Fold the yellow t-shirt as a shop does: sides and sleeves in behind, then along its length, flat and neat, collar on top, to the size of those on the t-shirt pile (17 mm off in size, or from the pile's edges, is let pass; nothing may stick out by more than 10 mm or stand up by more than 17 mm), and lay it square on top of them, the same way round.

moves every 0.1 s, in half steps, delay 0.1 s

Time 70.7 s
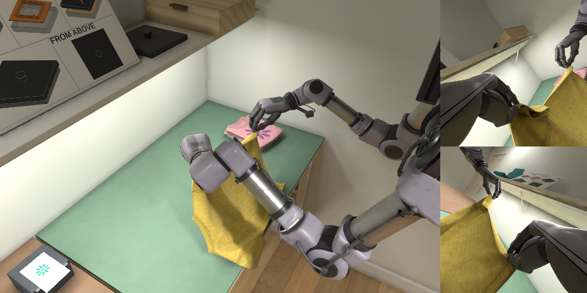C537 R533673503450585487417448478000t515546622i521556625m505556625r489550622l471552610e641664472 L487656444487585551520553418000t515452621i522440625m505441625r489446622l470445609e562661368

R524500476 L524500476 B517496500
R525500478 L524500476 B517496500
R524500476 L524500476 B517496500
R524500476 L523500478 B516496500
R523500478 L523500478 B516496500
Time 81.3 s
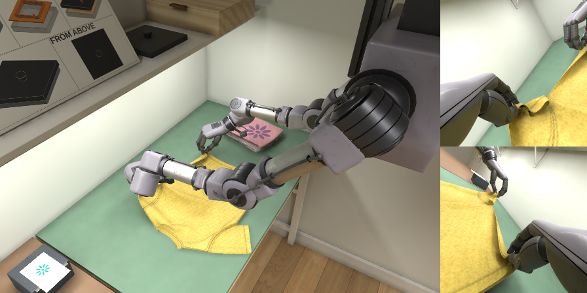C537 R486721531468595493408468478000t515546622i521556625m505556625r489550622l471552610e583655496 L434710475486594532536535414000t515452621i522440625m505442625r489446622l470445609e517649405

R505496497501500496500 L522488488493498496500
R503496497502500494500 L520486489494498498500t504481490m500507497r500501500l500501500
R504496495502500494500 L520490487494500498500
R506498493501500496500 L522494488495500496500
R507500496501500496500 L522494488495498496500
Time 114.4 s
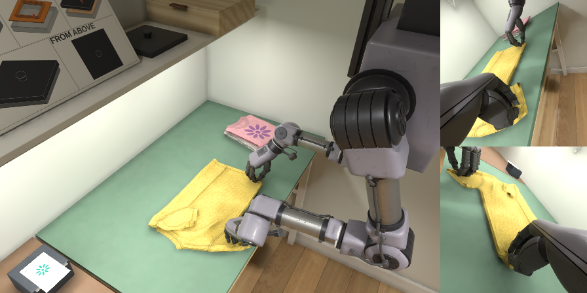C537 R538729499499600499402499478000t516545621i521559624m505559624r488556622l470557610e621666456 L519729425500600501525501403000t515455620i521442624m505442623r488443622l470443609e595662373

Rt502517492r500498500 Lt503484493m500505499l500501500
Ri499486495r500498500l500498500 Li499514495r500502499l500501500
Rt502518491m500493497l500498500 Lt503482492m500505498l500502500
Ri499486495m500492497r500498500 Li499515495m500506498r500502500
Lr500502500
Rt502519491 Li499515494l500501500
Ri499485494l500499500 Lt503480491i499515494m500506498r500502500l500502500
Rr500499500 Lr500502500
Rt502520490m500492497 Li499516494
R502502501 L500500500499500502500t503480490m500507497l500501500
R502500501t503516492l500499500 L498496501r500502499
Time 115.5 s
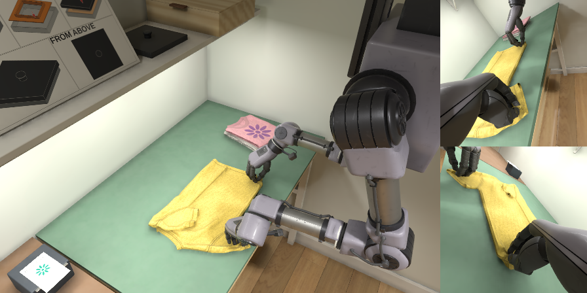C537 R538729499499600499402499478000t516548620i521554624m505556624r489552622l470554610e621666456 L519729425500600501525501403000t515455622i521442625m505444625r489447622l471447609e596662373

R502498501502500501500 L498490501501500502500t503479490i499517493
R500496500r500499500 L495484503503500503500m500507497
R498494499501500502500 L495480503503500505500r500501500l500501500
R498494501 L491476503503500505500
R499492502501500502500t503516492 L491476503503500505500m500508497r500501500
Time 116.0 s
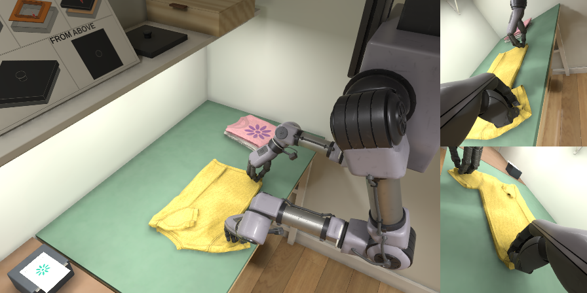C537 R538728499498600500402498478000t515549620i521555624m505556625r489552622l471553610e621666456 L518725426497600503525504403000t515455622i521442626m505444625r489448622l471448610e597661374

R498492501i499487495 L491474503505500506500
R498492501 L490476505
R498492501501500502500 L488476505503500503500i499518493
R498492501m500492497l500499500 L488476507503500503500t503478489
R498492501r500499500 L490476505503500503500r500501500
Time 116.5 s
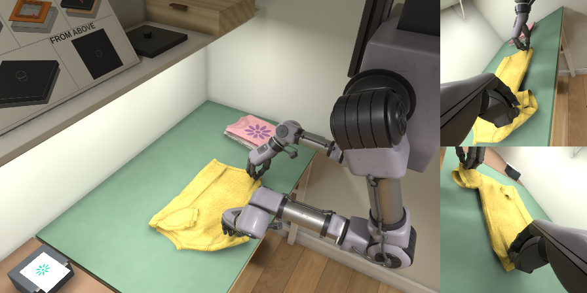C537 R537726500496600502403496478000t515549620i521555625m505556625r489552622l471553610e622666455 L515718427493600506525508403000t515455622i521443626m505444625r489449622l471448609e596661374

R497492503 L488476507l500501500
R497492503 L486476506
R498494501499500502500 L486476506m500508496
R498494501 L488476505502500501500
R498494501 L486474506
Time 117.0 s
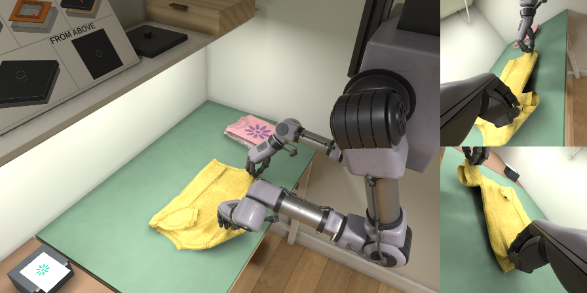C537 R536724500495600501403496478000t515549620i521555625m505555625r489551622l471552610e621666455 L512713428492599507525509403000t515455622i521443626m505444625r489450622l471449610e595662375

R497492503 L486474506
R497492503 L485474508
R497494503 L485476508
R495494503499500502500 L483476508
R495494503 L483476508502500501500
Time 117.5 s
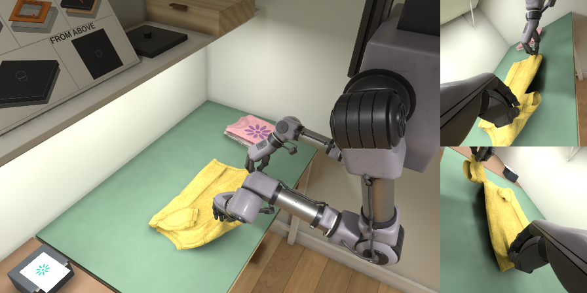C537 R536722501495600501403495478000t515549620i521555625m505555625r489551622l471552610e621666456 L508705431492599508525510404000t515455622i521443626m505444625r489450622l471449609e590664378

R496494505 L485478508
R495494503 L483480508
R494494505 L481482507
R494494505 L481484509
R494496505 L482486511
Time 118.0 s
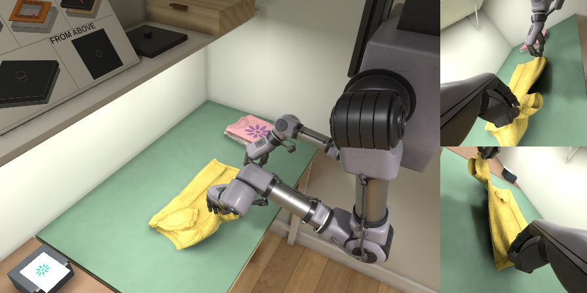C537 R534721502494600501403494478000t515549620i521555625m505555625r489551622l471552610e620667457 L503700432491599509525511404000t515455622i521443626m505444625r489450622l471449609e586665380

R493496504 L482488511
R493496504 L478490512
R491496503499500498500 L475490513499500498500
R490496505 L475490513497500495500
R489496507497500497500 L475490515497500495500
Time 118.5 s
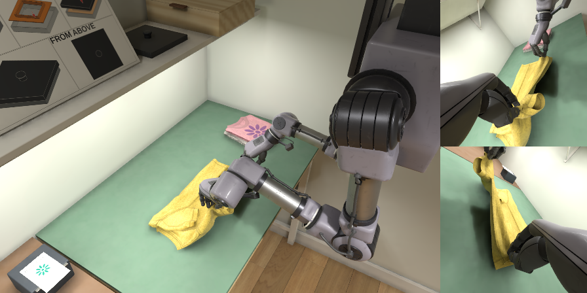C537 R533720503495600501403495478000t515549620i521555625m505555625r489551622l471552610e618667458 L498697436492599509525510404000t515455622i521443626m505444625r489450622l471449609e579666383

R489496507497500495500 L475492515499500496500
R489496507497500495500 L475494515499500496500
R490498505497500495500 L475496513497500495500
R492500506497500495500 L477498514497500495500
R492500506497500495500 L477500514497500495500
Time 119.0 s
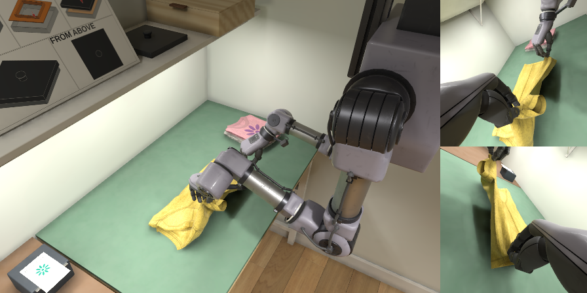C537 R530719505499600498402498478000t515549620i521555625m505555625r489551622l471552610e614667461 L491695440497600507525507403000t515455622i521443626m505444625r489450622l471449609e569667386

R493500504 L478504512497500495500
R494502505497500495500 L479510515497500497500
R494504505497500495500 L479514515495498496500
R492504506497500495500 L479516515495498494500
R493504502497500495500 L480516513495498494500
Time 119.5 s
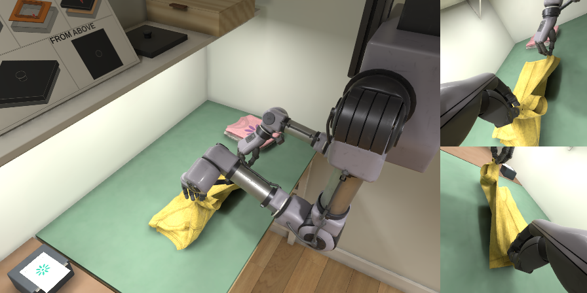C537 R528719506503600496402502478000t515549620i521555625m505555625r489551622l471552610e609667465 L485697444502600503526502403000t515455622i521443626m505444625r489450622l471449609e560667391

R495504503497500495500 L480520513495498494500
R494504505499500496500 L479522515495498494500
R494506505499500496500i499486494 L480522513495498496500
R495506503497500495500 L482520511495498496500
R495506503497500495500 L485522510495498494500
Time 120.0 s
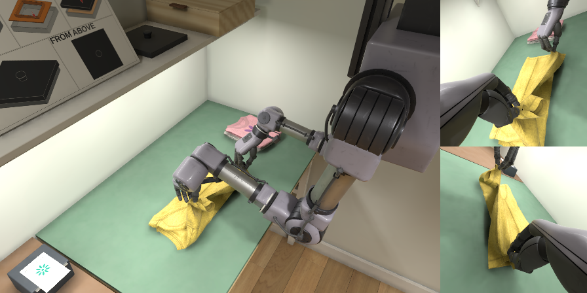C537 R526721507508599494403507478000t515549620i521555625m505555625r489551622l471552610e606666467 L480703447507600498527496404000t515455622i521443626m505444625r489450622l471449609e553665395

R494504505497500495500 L482520511495498496500
R495504503497500495500 L483520509495498496500
R495504503497500495500 L486520511495498494500
R495506503499500496500 L487522509
R495506503499500496500 L485522510497498497500
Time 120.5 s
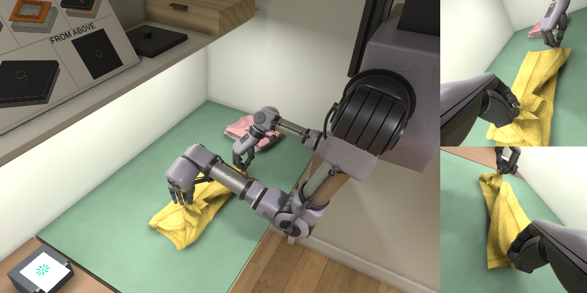C537 R525722508513599491403511478000t515549620i521555625m505555625r489551622l471552610e603666469 L476709450512599494529491405000t515455622i521443626m505444625r489450622l471449609e547664398

R495506503497500495500 L487524509495498496500
R495506503497500495500 L486522511495500496500
R495506503 L487524509495500494500
R498506501497500495500 L488524507497498495500
R497506503 L488526507497498497500
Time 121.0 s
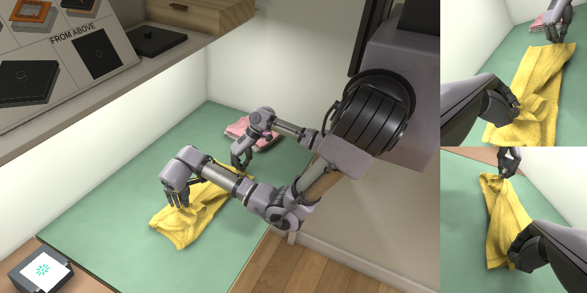C537 R524724508516598490403514478000t515549620i521555625m505555625r489551622l471552610e601666471 L472714452516598490529486405000t515455622i521443626m505444625r489450622l471449609e542662400

R495506503499500498500 L489524509497498497500
R498506501499500498500 L491522508497498497500
R498504501499500498500 L493518504497500497500
R498504501499500498500 L495516503
R498504501499500498500 L495510503498500499500
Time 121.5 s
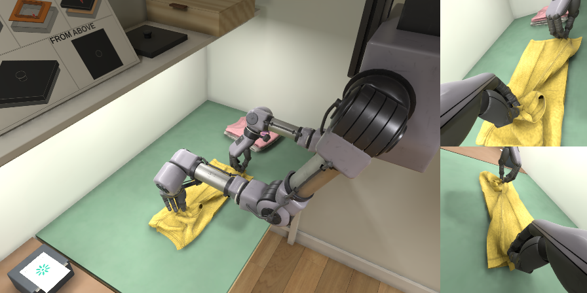C537 R523725509519597488404516477000t515549620i521555625m505555625r489551622l471552610e599665473 L470721453520597488529482406000t515455622i521443626m505445625r489450622l471449609e537660403

L498506501
L499504502
hold
hold
hold
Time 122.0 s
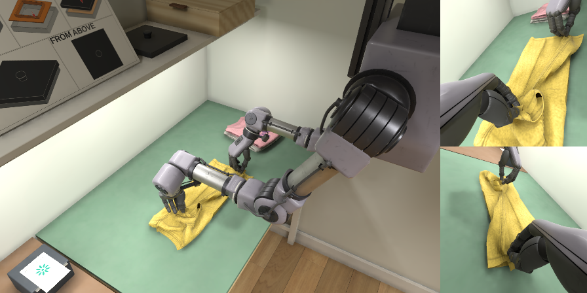C537 R523726509520597488404517477000t515549620i521555625m505555625r489551622l471552610e598665473 L469722454520597487529481406000t515455622i521443626m505445625r489450622l471449609e536659404

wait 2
R498498501 L500500500501498498500
R495496503499500498500 L500500500499498498500
R492494506 L501498498
R489492507501502498500 L501496498499498498500
R489492509501502498500
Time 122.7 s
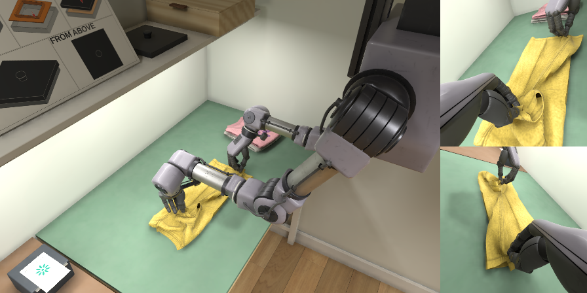C537 R522725510521597487404518478000t515549620i521555625m505555625r489551622l471552610e597664474 L469722454521597486530480407000t515455622i521443626m505445625r489450622l471449609e536659404

R486494511499502498500 L501498498499498498500
R486494512499502498500 L502498499497496497500
R486496511499504498500 L502500499497496497500
R485496510 L503500497497498497500
R487500509499502498500 L501500498497498495500
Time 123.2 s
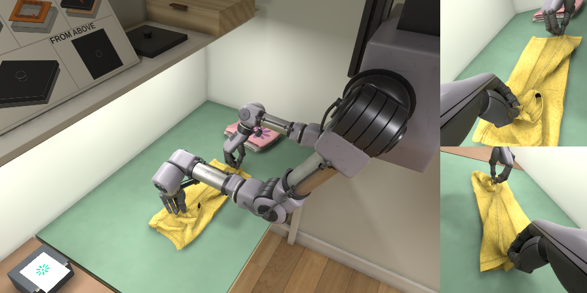C537 R518723512523596486404520480000t515549620i521555625m505555625r489551622l471552610e593663477 L470722453524596485532477408000t515455622i521443626m505445625r489450622l471449609e536659404

R486502511499502498500 L502500499
R486504511501502496500 L502500499499496498500
R486504511501502498500 L505502497497496497500
R487506509499502498500 L503502497497498497500
R489506509499504498500 L501502498
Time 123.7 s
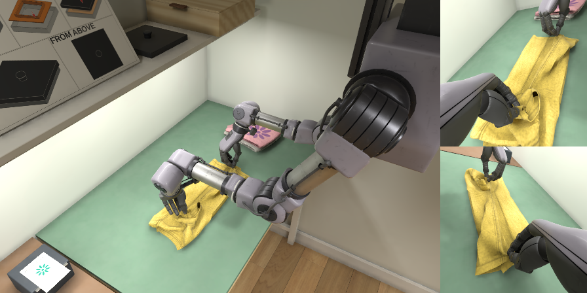C537 R515724515525595484404522481000t515549620i521555625m505555625r489551622l471552610e588661480 L471722452528595483534474410000t515455622i521443626m505445625r489450622l471449609e535659404

R491506508 L501502498499498498500
R494508505m500492496
L502502501498500499500
R497502503 L500502500498500499500
hold
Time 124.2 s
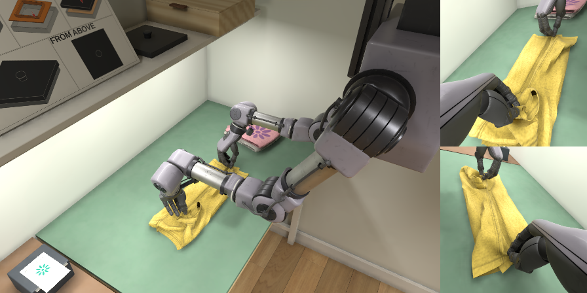C537 R513725516526595484404523483000t515549620i521555625m505556625r489551622l471552610e585659483 L471722452529594482534472410000t515455622i521443626m505445625r489450622l471449609e535658405

R500500500501500498500
hold
hold
hold
L502498499
R501498498499500502500 L502496499501500502500
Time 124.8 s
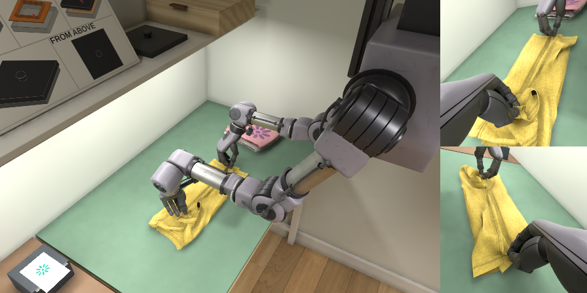C537 R513725516527595484404524483000t515549620i521555625m505556625r489551622l471552610e585659483 L471722452530594482534472410000t515455622i521443626m505445625r489450622l471449609e535658405

R503492497501500502500 L505492497503502503500
R505490497503500505500 L507486496503504503500
R506486495503500505500 L508482494505504506500
R508484494503500505500 L511480493505504506500
R511482491502498507500 L513476491506504508500
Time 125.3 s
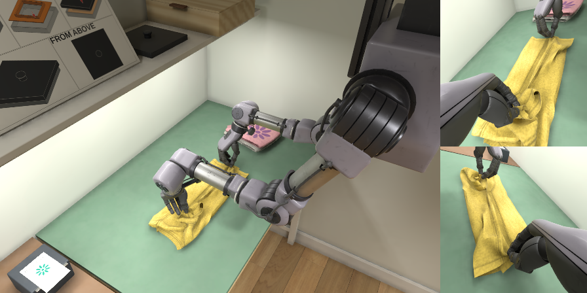C537 R514723516524596485404521483000t515549620i521555625m505555625r489551622l471552610e588661481 L472719451526595484533476409000t515455622i521443626m505445625r489450622l471449609e538660403

R511482491502498509500 L515476490506506508500
R511484491504498507500 L518478489506506508500
R511484491504498507500 L516478488508504509500
R514484489503498509500 L516478488508504507500
R515488490503498509500 L519480487508504507500
